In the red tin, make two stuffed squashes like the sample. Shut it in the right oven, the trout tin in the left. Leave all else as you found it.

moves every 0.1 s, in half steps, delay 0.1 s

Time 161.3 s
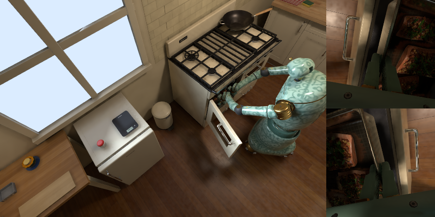C559 R633928537479595525560532427007e707843539 L605928514481595524439469573006e627843437

R498504501501500502509 L500504500502500503510
hold
L500502500
hold
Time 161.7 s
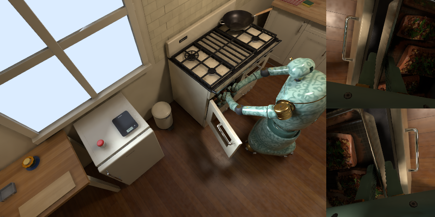C559 R633929537479595525560533427016e707843538 L605929514480595525439468573016e627843437

R501498502504502502504 L500498500504500502503
R498492504510502506500 L496492505509502508500
R493486508516504512506 L492486509515504514506
R488484516521504516500 L489484513519504517500
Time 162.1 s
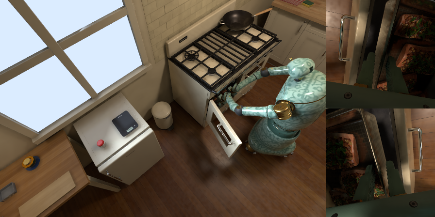C559 R632928538475592531557540429026e708843538 L604928515475592531442460571025e626843435

R484486521521502516507 L487486517521502516508
R480486525521500516500 L482486524522502517500
R476488530522500517509 L478488529522500517508
R475488533522500517500e488498488 L473488534521500516500
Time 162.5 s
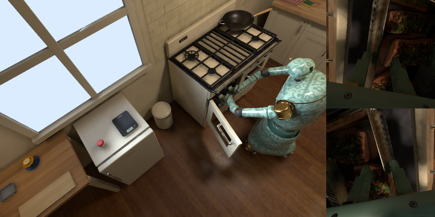C559 R628925544464582545551557436042e707844537 L600925520465582545449443564042e626845432

R474488536521500516508 L472490535521500516509
R471488538521500516500 L471488538522500517500
R472490539522502517505 L473488537522500517505
R474490538522502517500 L472490535522500517500
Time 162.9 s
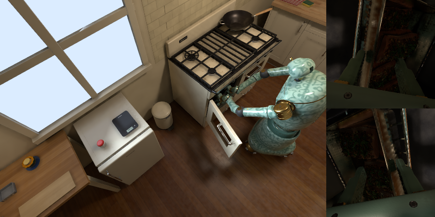C559 R622923551456569557543572445056e705844533 L594923528456569557457428554056e631848436

R475490533521500516500 L475490533519500517500
R485492518512500509500 L486492520512500512500
hold
hold
